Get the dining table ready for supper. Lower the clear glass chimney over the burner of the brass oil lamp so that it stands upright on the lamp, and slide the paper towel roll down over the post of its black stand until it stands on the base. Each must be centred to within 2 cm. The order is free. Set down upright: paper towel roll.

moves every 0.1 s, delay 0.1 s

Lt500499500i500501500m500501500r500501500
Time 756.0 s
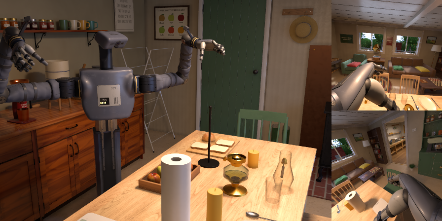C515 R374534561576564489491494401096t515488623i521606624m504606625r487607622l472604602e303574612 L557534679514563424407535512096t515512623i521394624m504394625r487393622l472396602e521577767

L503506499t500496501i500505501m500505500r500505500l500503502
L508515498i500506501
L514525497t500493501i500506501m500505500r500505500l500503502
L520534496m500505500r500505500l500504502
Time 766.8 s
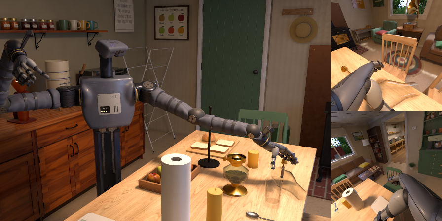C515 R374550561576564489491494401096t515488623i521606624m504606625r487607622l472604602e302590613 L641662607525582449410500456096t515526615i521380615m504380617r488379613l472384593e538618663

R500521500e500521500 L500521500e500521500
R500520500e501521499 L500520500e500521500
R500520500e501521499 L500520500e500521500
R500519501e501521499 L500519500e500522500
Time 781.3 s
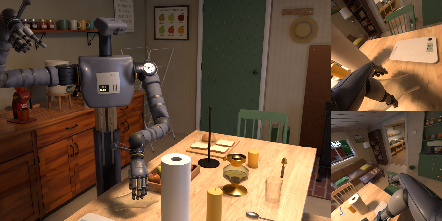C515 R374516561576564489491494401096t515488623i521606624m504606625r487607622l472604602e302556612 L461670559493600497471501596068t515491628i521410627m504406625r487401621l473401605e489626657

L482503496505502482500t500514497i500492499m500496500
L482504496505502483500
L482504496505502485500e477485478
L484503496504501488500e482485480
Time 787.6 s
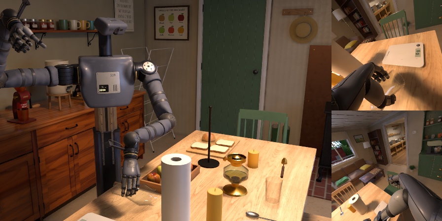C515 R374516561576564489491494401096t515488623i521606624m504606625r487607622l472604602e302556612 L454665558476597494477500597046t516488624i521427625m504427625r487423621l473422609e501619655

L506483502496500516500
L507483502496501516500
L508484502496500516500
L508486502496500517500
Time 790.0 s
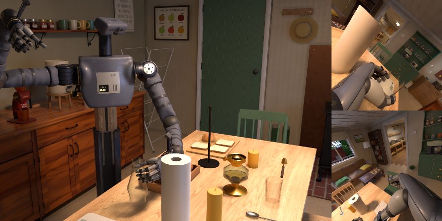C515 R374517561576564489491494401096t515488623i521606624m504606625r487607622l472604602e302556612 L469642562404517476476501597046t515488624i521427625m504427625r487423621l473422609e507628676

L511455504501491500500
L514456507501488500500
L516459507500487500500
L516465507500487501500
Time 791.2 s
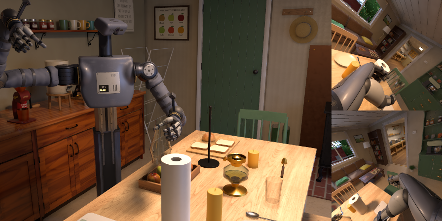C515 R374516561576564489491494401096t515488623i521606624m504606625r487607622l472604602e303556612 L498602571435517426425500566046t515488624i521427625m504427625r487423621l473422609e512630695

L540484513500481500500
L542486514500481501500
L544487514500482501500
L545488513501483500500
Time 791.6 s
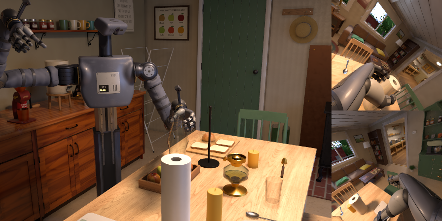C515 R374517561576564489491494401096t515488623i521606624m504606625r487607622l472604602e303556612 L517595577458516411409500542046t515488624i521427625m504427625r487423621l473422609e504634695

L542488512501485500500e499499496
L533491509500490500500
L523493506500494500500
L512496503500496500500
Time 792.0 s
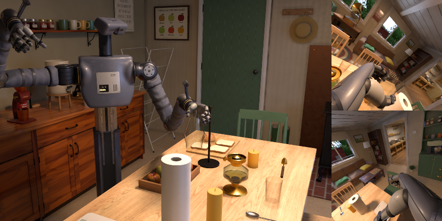C515 R374517561576564489491494401096t515488623i521606624m504606625r487607622l472604602e302556612 L533591581473517405404500527046t515488624i521427625m504427625r487423621l473422609e505633694

hold
L499500500500500500500
hold
hold
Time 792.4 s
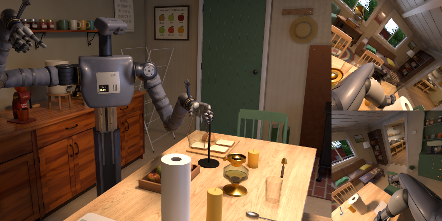C515 R374517561576564489491494401096t515488623i521606624m504606625r487607622l472604602e302556612 L533591581475517405403500525046t515488624i521427625m504427625r487423621l473422609e505634694

L509500504500497500500
L519500508500494500500
L528500511500490500500
L534499514500486500500
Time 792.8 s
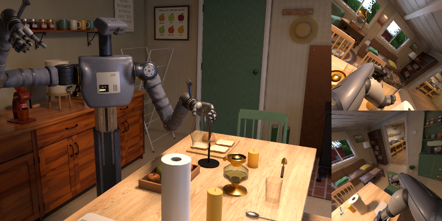C515 R374516561576564489491494401096t515488623i521606624m504606625r487607622l472604602e302556612 L541591584483517403401500517046t515488624i521427625m504427625r487423621l473422609e504634694

L535499515500483500500e490504491
L534499514500482500500e488503488
L534499513500482500500e487502485
L534500513500482500500e488501483
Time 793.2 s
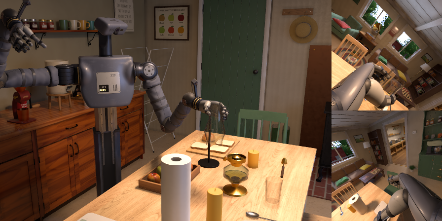C515 R374516561576564489491494401096t515488623i521606624m504606625r487607622l472604602e302556612 L557590590509517402400500491046t515488624i521427625m504427625r487423621l473422609e499635689

L534500514500483500500
L536500514500484500500
L537502514500488500500
L536508513500493500500
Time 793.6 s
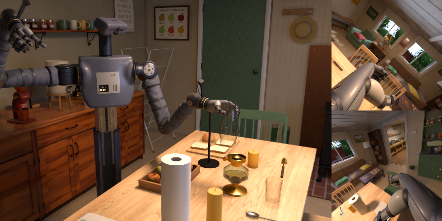C515 R374517561576564489491494401096t515488623i521606624m504606625r487607622l472604602e302556612 L574591596530517406405500470046t515488624i521427625m504427625r487423621l473422609e497635683

L526519510500496500500e505501509
L514528506
L505527503
L501521501
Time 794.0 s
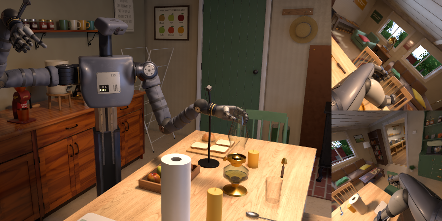C515 R374516561576564489491494401096t515488623i521606624m504606625r487607622l472604602e302556612 L582601600533517407406500466046t515488624i521427625m504427625r487423621l473422609e497636687

L499515500
L499512500
L500507500
Lt499476496i499513497m501507498r501502500l500501500
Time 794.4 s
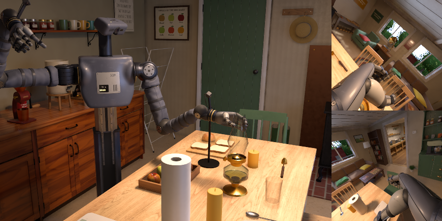C515 R374516561576564489491494401096t515488623i521606624m504606625r487607622l472604602e302556612 L582607599533517407406500466046t515488624i521427625m504427625r487423621l473422609e494637688

hold
hold
hold
hold
hold
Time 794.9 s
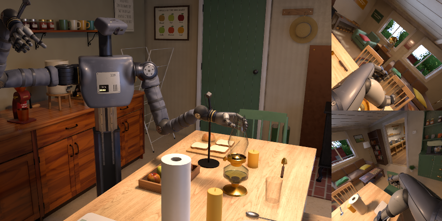C515 R374517561576564489491494401096t515488623i521606624m504606625r487607622l472604602e302556612 L582606599533517407406500466046t515488624i520428625m504427625r488423621l473422609e494637688

L500498501
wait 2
L499500500
Lt501476496
L499502500
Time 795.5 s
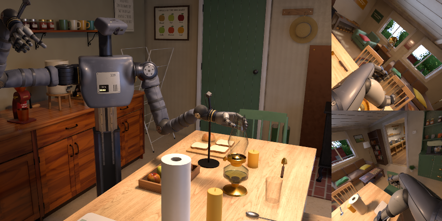C515 R374516561576564489491494401096t515488623i521606624m504606625r487607622l472604602e302556612 L582606599533517407406500466046t515488624i520428625m504427625r488423621l473422609e494637688

L498503501
L498504501e501501506
L499504501e504500508
L500505501e504500508
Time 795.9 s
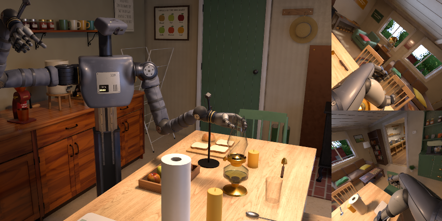C515 R374516561576564489491494401096t515488623i521606624m504606625r487607622l472604602e302556612 L581608600533517407406500466046t515488624i520428625m504427625r488423621l473422609e495637690

L500505500e504500507
L500505500
L500504500
L500504500
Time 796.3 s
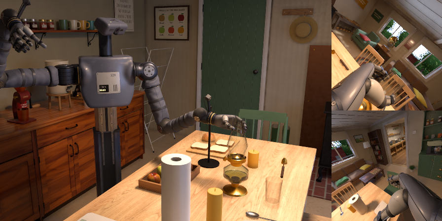C515 R374516561576564489491494401096t515488623i521606624m504606625r487607622l472604602e302556612 L581610600533517407406500466046t515488624i520428625m504427625r488423621l473422609e495637692

L499504500t502476496r500502500
L499505501
L500505501
L500505500
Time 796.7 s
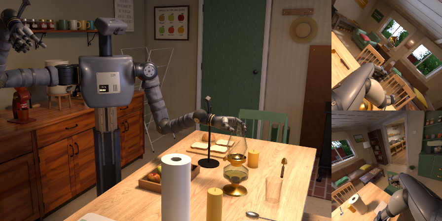C515 R374516561576564489491494401096t515488623i521606624m504606625r487607622l472604602e302556612 L581612600533517407406500466046t516488624i520427625m505427625r488423621l473422609e494638692

L500505500
L500499500
hold
hold
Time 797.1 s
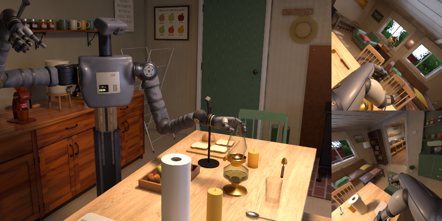C515 R374517561576564489491494401096t515488623i521606624m504606625r487607622l472604602e302556612 L581612600533517407406500466046t516488624i520427625m505427625r488423621l473422609e494638692

hold
hold
hold
Lt500488499i500506499m500504499r500501500
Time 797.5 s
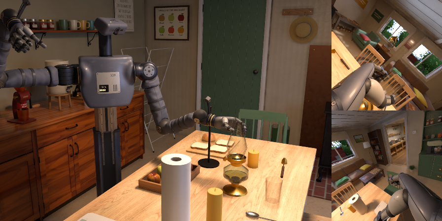C515 R374516561576564489491494401096t515488623i521606624m504606625r487607622l472604602e302556612 L581612600533517407406500466047t516489624i520427625m504426625r488423621l473422609e494638692

Lt501500500i500501500m500501500r500501500l501500500
Lt500502500i500498500m500498500r500498500l500498500
Lt500502500i500497500m500497500r500497500l500497500
Lt500503500i500496500m500496500r500495500l500495500
Lt500507500i500490500m500490500r500492500l500491500
Lt500513500i500482500m500483500r500486500l500489499
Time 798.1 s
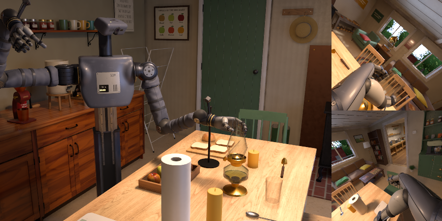C515 R374516561576564489491494401096t515488623i521606624m504606625r487607622l472604602e302556612 L581612600533517407406500466056t516493624i520422625m504422625r488418622l474416609e494638692

Lt500515500i500476500m500483501r500480500l499485496
Lt499522495i500480498m500475497r500479498l499482492
Lt500520493i501474490m500476494r500479495l499476486
Lt500523488i501474484m500473488r500476488l498478484
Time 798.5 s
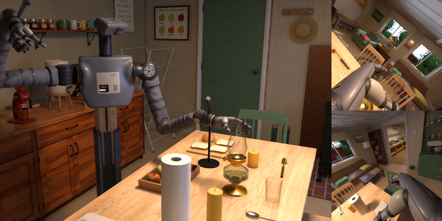C515 R374516561576564489491494401096t515488623i521606624m504606625r487607622l472604602e302556612 L581612600533517407406500466096t515515621i521395623m504394623r488394620l473395601e494638692

Lt501521486i500479487m500478487r500476485l497481483
Lt497514488i500490492
Lt499507493i500493495m500492494r500491493
Lt499502497m500496496l499497496
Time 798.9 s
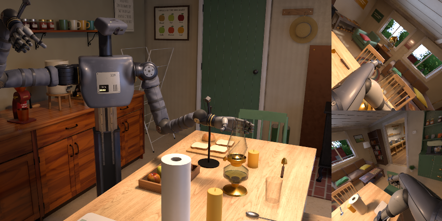C515 R374516561576564489491494401096t515488623i521606624m504606625r487607622l472604602e302556612 L581612600533517407406500466096t514536607i521374610m504372611r488370605l470376585e494638692

L500499502t501497503i500503503m500504503r500505504l501504505
L497493508t501496504
L494486517t500496504
L491478527t500496504m500502502r500503502
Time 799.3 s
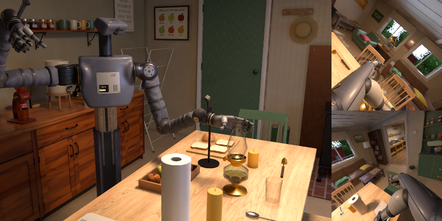C515 R374517561576564489491494401096t515488623i521606624m504606625r487607622l472604602e302556612 L579609603533517407406500466096t515533610i521377612m504376613r488375609l471380590e494638695

L489471535t500497501i500502501m499500500e507500529
L487467538500501500500t500499500i500500501m500500501e510497533
L487466538499502500500t500499500i500502501m500501500e512495533
L490461533499504500500t500493504i500505502m500503501
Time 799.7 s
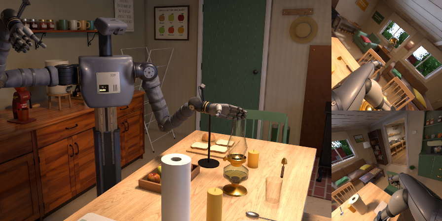C515 R374516561576564489491494401096t515488623i521606624m504606625r487607622l472604602e302556612 L574596619532517407406499467096t515530611i521377614m504376614r488376610l471380590e498637708

L493455525499507500500t500499501i500501500m500501500
L495451512498508500500t500497502i500502501m500502501e537481512
L494451500498508500500t500493504i500504502m500503501
L488461482499509500500t500490505i500506503
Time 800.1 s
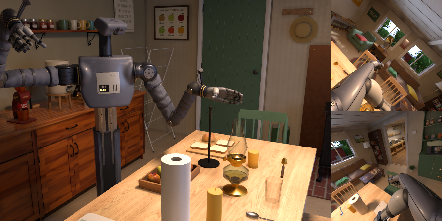C515 R374516561576564489491494401096t515488623i521606624m504606625r487607622l472604602e302556612 L571575625522515404403499477096t515526615i521381615m504379615r488376610l471380590e512630713

L480473467499509500500t500504498i500497499m500498500
L475484458498509500500i500493497m500496499e514491473
L473492455498510500500e507495474
L473498455498511500500e502498474
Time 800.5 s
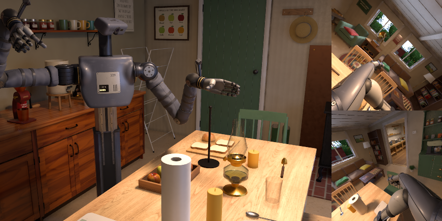C515 R374517561576564489491494401096t515488623i521606624m504606625r487607622l472604602e302556612 L560567608508513401400498492096t515529613i521378614m504377614r488376610l471380590e519625701

L473501456497511500500e498500475
L474504456497511500500
L474505455498511500500
L473506455498511500500
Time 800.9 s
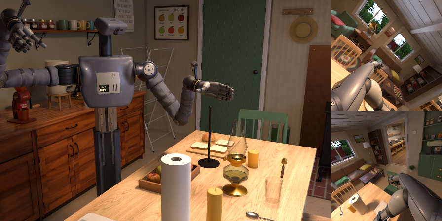C515 R374516561576564489491494401096t515488623i521606624m504606625r487607622l472604602e302556612 L548568588492509401400498508096t515529613i521377613m504376614r488376610l471380590e518625690

L473507455498511500500
L473512456498511500500e492500479
L474517458497511501500e492500483
L477524460497510501500e490502487
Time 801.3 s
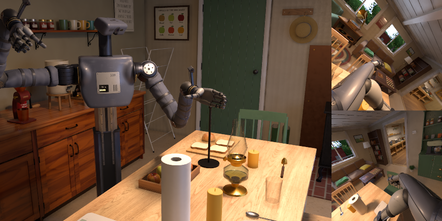C515 R374517561576564489491494401096t515488623i521606624m504606625r487607622l472604602e302556612 L536573569476506403403498524096t515530613i521377613m504376614r488376610l471380590e515625680

L479530463498510500500
L481537468498510500500
L485544474498509500500
L489550481498508500500
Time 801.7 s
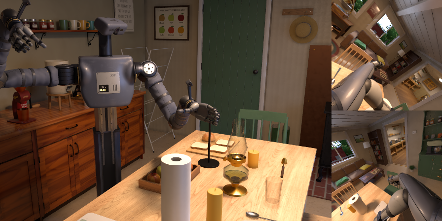C515 R374517561576564489491494401096t515488623i521606624m504606625r487607622l472604602e302556612 L527588555462503408408500538096t515530613i521377613m504376614r488376610l471380590e511626678

L493552486498508501500
L497553491499508501500
L499554496499507500500
L501552499499505500500
